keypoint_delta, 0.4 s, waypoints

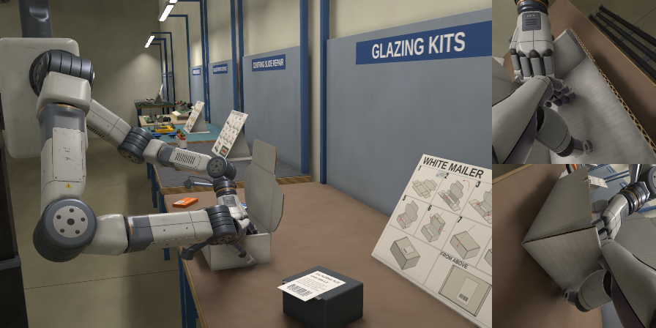R -3 457 1142, 52 79 31, -21 -24 95, 25, tips 15 27 124, 21 66 126, 4 67 126, -13 67 122, -27 69 109. L -63 464 1247, 2 100 -1, -27 1 96, 73, tips 15 -1 124, 21 -90 125, 4 -90 125, -12 -92 121, -28 -93 107. Base. Camera 480, -1 18 98, 100 3 0

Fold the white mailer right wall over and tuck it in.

R495503507510497472505508483t500500500i500500500m500500500r500499500l500500500 L502521502497499497495501506t500498500i500499500m500499500r500500500 B500500500
